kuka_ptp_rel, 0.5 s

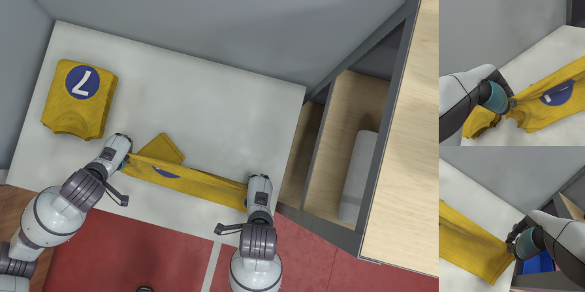R joints 54 14 -3 117 12 -106 12, 719 -248 915, -2 0 -100, 100 -6 -2, 0, tips 24 55 151, 35 70 155, 6 66 152. L joints 65 26 -27 113 26 -99 31, 745 148 917, -3 0 -100, -100 7 3, 0, tips 23 -53 152, 25 -73 155, 6 -65 152. Torso joints 421. Base. Camera 736 -137 2134, 8 1 -100, 21 -98 0

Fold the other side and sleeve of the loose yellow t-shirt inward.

R: PTP_REL {A1 1.73, A2 -0.32, A3 -0.86, A4 -6.63, A5 -0.12, A6 2.42, A7 -0.70}
L: PTP_REL {A1 1.55, A2 -1.62, A3 -1.08, A4 -6.72, A5 0.03, A6 2.32, A7 -1.85}
